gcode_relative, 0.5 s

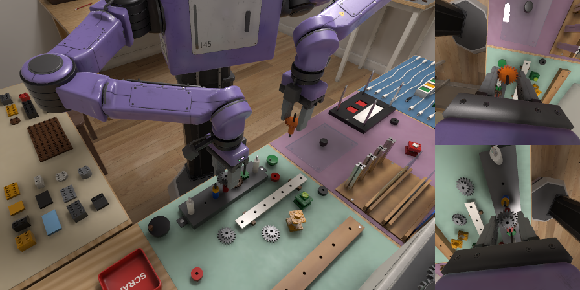R 442 -106 879, 0 0 -100, -94 -35 -1, 42. L 386 97 965, 0 0 -100, 95 33 0, 42. Base. Camera 829 -254 1404, -67 22 -71, 31 95 0

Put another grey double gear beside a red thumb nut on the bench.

T1 G91 G1 X71.7 Y-48.4 Z15.3 A0.0 B0.0 C0.0 S32.4
T2 G91 G1 X0.0 Y0.0 Z0.0 A0.0 B0.0 C0.0 S32.4
